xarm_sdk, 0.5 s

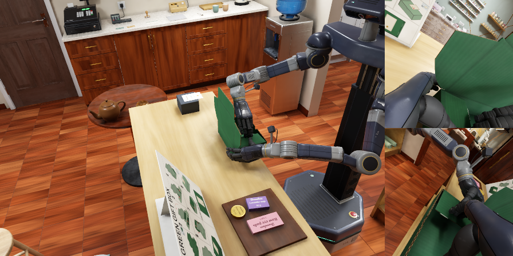R 546 -106 83, 1 3 -100, 15 99 4, 96, tips 15 -12 123, 21 104 125, 4 106 125, -12 107 122, -28 105 102. L 634 -22 72, 3 -94 -34, -99 -8 14, 96, tips 14 18 120, 21 -101 125, 4 -106 125, -12 -107 122, -28 -103 103. Base. Camera 1141 833 914, -26 -76 -60, -93 37 -7
right.set_servo_cartesian([546.1, -106.3, 83.3, 178.0, 0.1, 171.4])
right.set_gripper_position(850)
right.move_thumb(14.7, -11.6, 122.5)
right.move_index(21.1, 103.9, 124.8)
right.move_middle(4.2, 106.4, 125.0)
right.move_ring(-12.4, 106.8, 121.5)
right.move_little(-27.7, 104.6, 101.9)
left.set_servo_cartesian([633.5, -21.6, 72.1, 157.9, -68.6, -64.6])
left.set_gripper_position(850)
left.move_thumb(14.2, 18.2, 120.0)
left.move_index(21.0, -101.5, 125.1)
left.move_middle(4.5, -106.1, 125.0)
left.move_ring(-12.4, -106.7, 121.6)
left.move_little(-27.5, -102.8, 103.1)
base.move(0.0, 0.0, 0.0)

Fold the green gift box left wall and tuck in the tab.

right.set_servo_cartesian([546.4, -106.1, 72.0, 177.9, 0.2, 171.4])
right.move_thumb(15.2, -11.0, 122.9)
right.move_index(21.1, 105.5, 124.2)
right.move_middle(4.2, 106.5, 124.9)
right.move_ring(-12.5, 106.9, 121.3)
right.move_little(-27.7, 105.0, 102.4)
left.set_servo_cartesian([635.0, -2.3, 77.1, 142.0, -64.4, -57.9])
left.move_thumb(14.1, 13.1, 122.4)
left.move_index(21.1, -105.3, 124.5)
left.move_middle(3.7, -106.7, 125.6)
left.move_ring(-12.5, -106.9, 121.5)
left.move_little(-27.8, -103.3, 102.7)
